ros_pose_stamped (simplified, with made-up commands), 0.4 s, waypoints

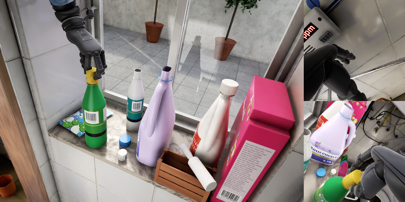R 460 -409 315, 0 0 -100, -28 -96 0, 27, tips 7 24 122, 25 65 124, 6 70 124, -14 43 56. L 478 250 477, 0 0 -100, -100 0 0, 96, tips 17 13 122, 29 -106 123, 6 -107 125, -18 -107 121. Camera -23 -793 630, 78 28 -56, 40 -91 11
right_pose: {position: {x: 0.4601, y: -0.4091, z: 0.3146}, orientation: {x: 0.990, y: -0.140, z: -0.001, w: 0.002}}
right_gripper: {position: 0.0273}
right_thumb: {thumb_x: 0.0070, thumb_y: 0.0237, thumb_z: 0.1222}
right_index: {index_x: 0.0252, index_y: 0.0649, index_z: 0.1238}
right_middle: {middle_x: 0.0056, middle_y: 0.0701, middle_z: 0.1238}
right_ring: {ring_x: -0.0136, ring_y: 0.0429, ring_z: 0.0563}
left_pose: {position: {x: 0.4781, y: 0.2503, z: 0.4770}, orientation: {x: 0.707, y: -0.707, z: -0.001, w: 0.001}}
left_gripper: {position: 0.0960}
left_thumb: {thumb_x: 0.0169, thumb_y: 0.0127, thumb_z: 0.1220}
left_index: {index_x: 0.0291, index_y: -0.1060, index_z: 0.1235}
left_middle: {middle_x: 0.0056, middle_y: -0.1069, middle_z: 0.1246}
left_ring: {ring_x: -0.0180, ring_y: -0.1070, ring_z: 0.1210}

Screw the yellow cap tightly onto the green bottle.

right_pose: {position: {x: 0.4595, y: -0.4084, z: 0.3132}, orientation: {x: 0.990, y: -0.141, z: -0.002, w: 0.002}}
right_gripper: {position: 0.0370}
right_thumb: {thumb_x: 0.0069, thumb_y: 0.0173, thumb_z: 0.1217}
right_index: {index_x: 0.0263, index_y: 0.0718, index_z: 0.1232}
right_middle: {middle_x: 0.0056, middle_y: 0.0783, middle_z: 0.1234}
right_ring: {ring_x: -0.0136, ring_y: 0.0419, ring_z: 0.0584}
left_pose: {position: {x: 0.4779, y: 0.2506, z: 0.4767}, orientation: {x: 0.707, y: -0.707, z: 0.000, w: 0.000}}
